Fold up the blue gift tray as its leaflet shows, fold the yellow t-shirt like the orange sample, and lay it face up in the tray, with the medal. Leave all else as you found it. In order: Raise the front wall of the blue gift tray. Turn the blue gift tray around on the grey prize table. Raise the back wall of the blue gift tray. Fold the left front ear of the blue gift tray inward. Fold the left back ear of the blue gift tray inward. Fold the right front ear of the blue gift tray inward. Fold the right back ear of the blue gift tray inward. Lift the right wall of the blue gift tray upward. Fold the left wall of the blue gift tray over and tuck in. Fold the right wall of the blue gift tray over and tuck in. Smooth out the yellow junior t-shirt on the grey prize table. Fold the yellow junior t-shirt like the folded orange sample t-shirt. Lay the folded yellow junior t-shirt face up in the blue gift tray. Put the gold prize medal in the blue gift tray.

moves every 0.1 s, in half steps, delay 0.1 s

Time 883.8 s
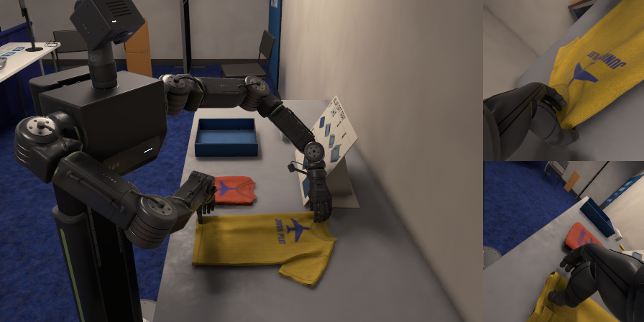C528 R466697531500600500498500600046t513510604i518568605m503568605r489567602l476568592e448636439 L559697533500600500488500599046t512490604i517432605m503432605r489433602l477432592e507614593

R498496506i500499500e489522507 L496496505l500499500
R498496506e489522507 L496494505t500499500
R496494505e491518505 L498492506
R497490503e492516504 L498490506
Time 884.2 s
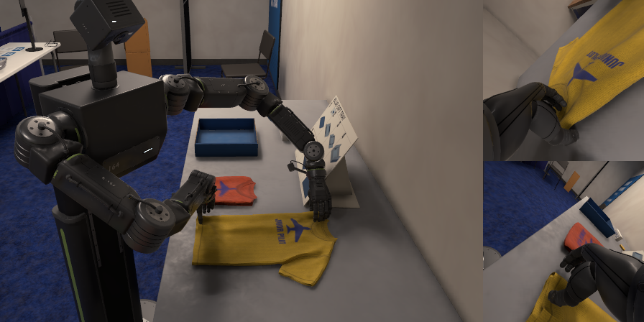C528 R466696532500600500498500600044t513511604i518568605m503568605r489568602l477570591e446639439 L558696534500600500488500599045t513489604i517433605m504432605r489432602l477430592e507613593

R497488503e493514505 L497488503
Re496510505 L496490502
L497492500
R497498500
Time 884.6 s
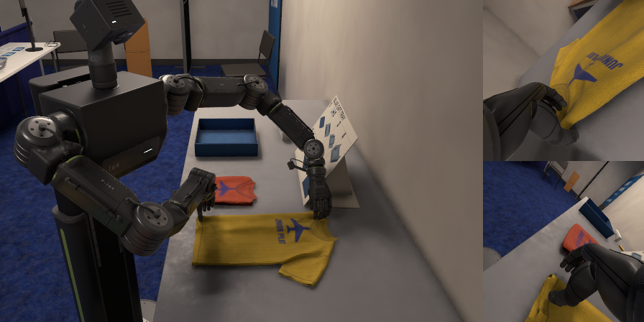C528 R466695532500600500498500600044t513511604i517568605m503568605r489568602l477570591e445641440 L558695535500600500488500599045t513489604i517433605m504432605r489432602l477430592e506613594

hold
hold
R497466497e494506498 L494466495
R496436492502500501500e488512493 L492436488501498498500
R497422469e485504472 L491422467
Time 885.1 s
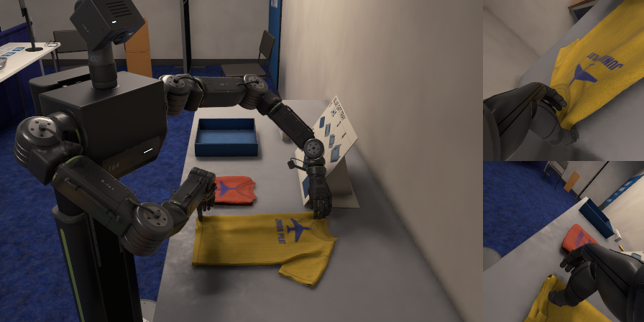C528 R466694532500600500498500600044t513511604i518568605m503568605r489568602l477570591e445642439 L558694535500600500488500599045t513489604i517433605m504432605r489432602l477430592e506612595

R498432443e487486453 L492430444
R500446425 L495444425
R502460416 L497458417
R502476410 L497474409
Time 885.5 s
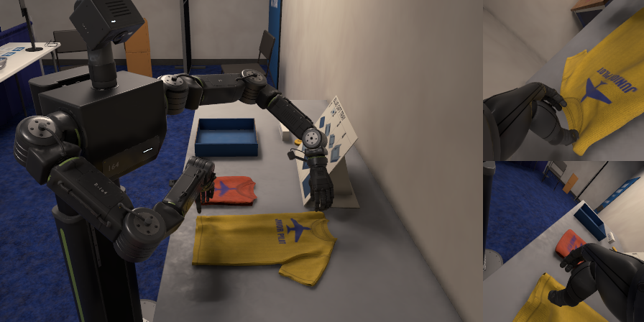C528 R467681523500600501498499600044t513511604i518568605m503568605r489568602l477570591e441640429 L558681525500600500487500599044t513489604i517433605m504432605r489432602l477430592e507608594

R500488406 L497486407
R500496403 L498494405
R500498403 L498498405
R501500405 L497498404
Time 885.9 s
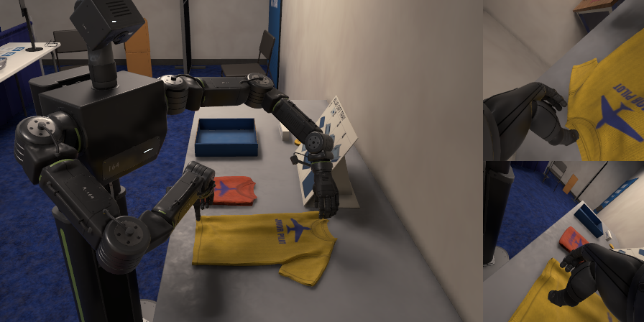C528 R467679509500600501498499600044t513511604i518568605m503568605r489568602l477570591e436637420 L558679511500600501487499599044t513489604i517433605m504432605r489432602l477430592e512610587

R502500410 L497498409
R500500438 L497498435
R498498467
R498498490
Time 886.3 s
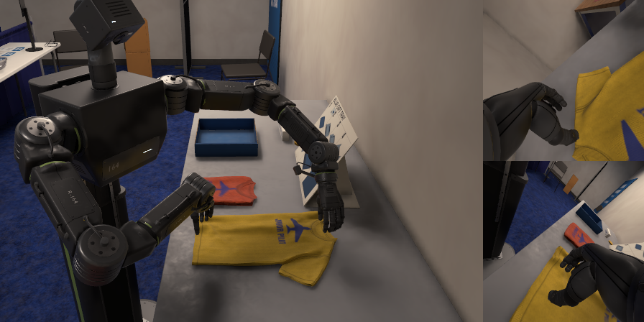C528 R468679494500600501498499600044t513511604i518568605m503568605r489568602l477570591e428635410 L558679495500600501487499599044t513489604i517433605m504432605r489432602l477430592e516612576

hold
hold
R498524499 L500522500
R498548499 L502546501
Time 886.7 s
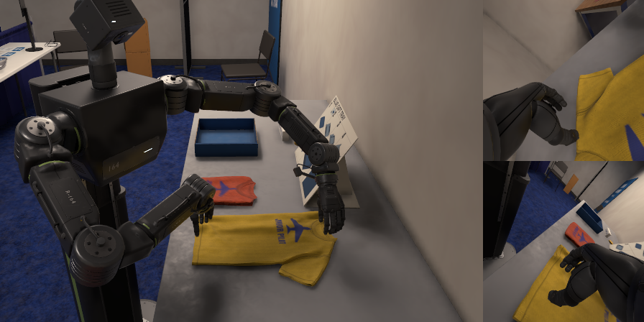C528 R468679493499600500498500600044t513511604i518568605m503568605r489568602l477570591e427635409 L558679495500600500487500599044t513489604i517433605m504432605r489432602l477430592e517612576

R500566500498500499500 L503566503
R500570500 L503570503
R500570500 L503570503
R500566500 L502564504498502499500e499532476
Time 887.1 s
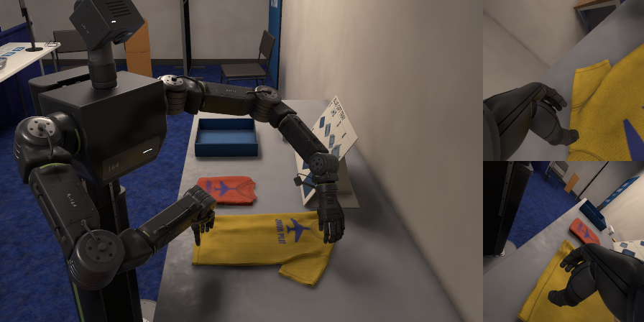C528 R468688492499600500498500600044t513511604i518568605m503568605r489568602l477570591e426639411 L559688495500600500487500599044t513489604i517433605m504432605r489432602l477430592e517616573

R497548500 L500544503
L499522502
R497506500
hold
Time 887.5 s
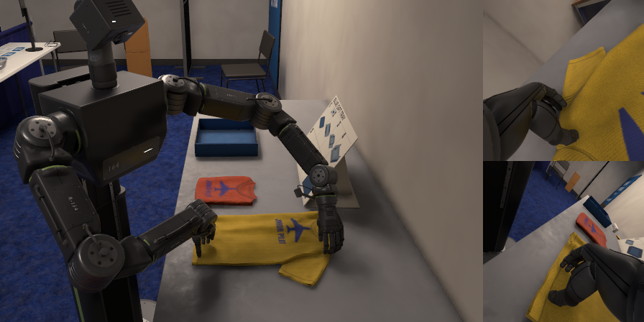C528 R469697492500600500498500600044t513511604i518568605m503568605r489568602l477570591e424643413 L560697495500600500488500599044t513489604i517433605m504432605r489432602l477430592e516621570

hold
R497500500
R497502500 L497500500
R497504500 L497504500
R497506500 L497506500
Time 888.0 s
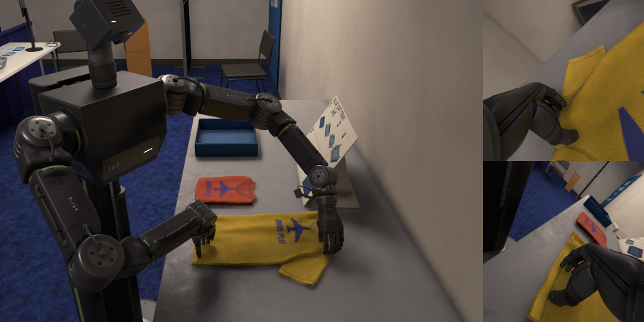C528 R469698493500600500498500600044t513511604i518568605m503568605r489568602l477570591e424643413 L560698495500600500488501599044t513489604i517433605m504432605r489432602l477430592e516621570

R497506500 L497506500
R497506500 L497506500
R498506499 L497506500i501500500
Rm500501501
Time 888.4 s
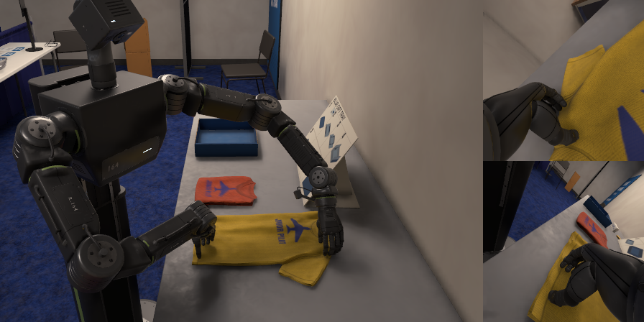C528 R469698493500600500498500600044t513511604i517567605m503567605r489568602l477570591e424643414 L560698495500600499488501599044t512489604i517433605m504432605r489432602l477430592e516621570

R498504499i500501500
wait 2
Rt500500501
hold
Lt500499501
Lm499500501
hold
R497504500t500504499i500495500m500495500r500495500l500494500 L497504500t500495500i500505500m500505500r500505500l500504500
R497502503 L497502503
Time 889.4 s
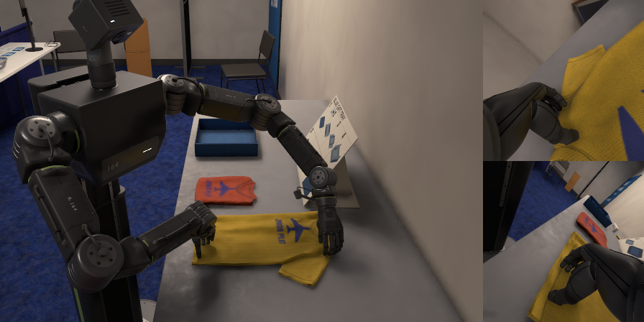C528 R469698493500600500498500600043t513511605i517567605m503567605r489568602l477570591e424643414 L560698495500600500488501599044t512489605i518433605m503432606r489432602l477431592e516622569

R499502504t500505499m500495500r500495500l500494500 L498502506i500505500m500505500r500505500l500504500
R498502506t500504500i500495500m500495500r500495500l500494500 L496502507t500495500i500505500m500505500r500506500l500505500
R498504506t500504500i500495500m500495500r500495500l500494500 L496504507t500495500i500505500m500505500r500506500
R498504506t500504500m500495500r500495500l500495500 L496504507t500495500i500505500m500505500r500506500l500505500
